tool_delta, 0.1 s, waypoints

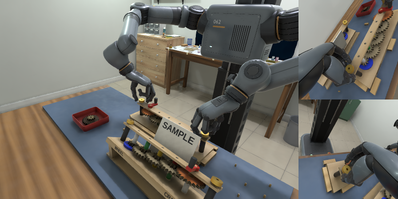R -22 347 692, 0 100 -1, 100 0 -6, 33, tips 17 22 123, 26 71 125, 6 71 124, -13 41 67. L 193 348 464, 1 100 0, 98 -1 18, 32, tips 17 -22 123, 26 -71 124, 6 -71 124, -13 -40 67. Camera 1260, 1 45 89, 100 -3 0

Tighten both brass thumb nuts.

R500500500500501454500t500500500i500500500m500500500r500500499 L500498500501501453499t500500500i500500500m500500500r500499499
